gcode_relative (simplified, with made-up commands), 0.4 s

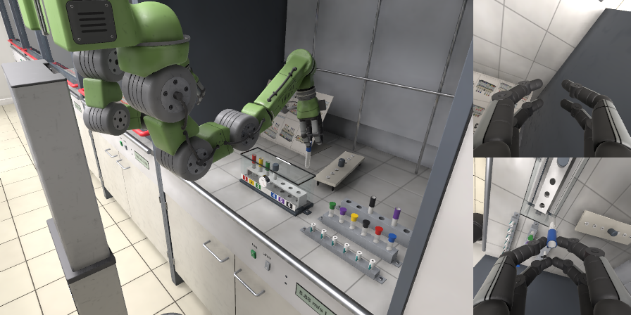R 610 -172 253, 14 -21 -97, 85 53 1, 11, tips 19 -13 147, 18 13 146, -18 6 144, -18 -7 144. L 510 443 267, 37 21 -91, -50 87 -1, 29, tips 18 22 147, 18 -23 146, -18 -22 146, -18 22 146. Base. Camera -170 -800 695, 53 72 -46, 80 -60 -1

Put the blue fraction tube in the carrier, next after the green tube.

T1 G91 G1 X-34.2 Y60.7 Z-19.1 A0.1 B0.0 C-15.2 S0.0
T2 G91 G1 X0.0 Y0.4 Z-0.2 A0.0 B0.0 C0.0 S29.4
